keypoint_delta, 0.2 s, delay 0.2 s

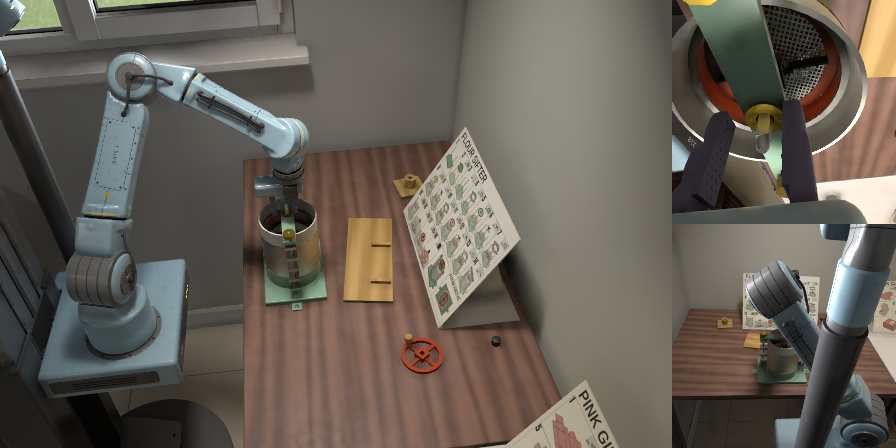R -136 940 1112, 0 100 0, 99 0 12, 36. Camera 1153, -2 67 75, 100 4 0

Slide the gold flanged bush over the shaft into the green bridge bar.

R503476499
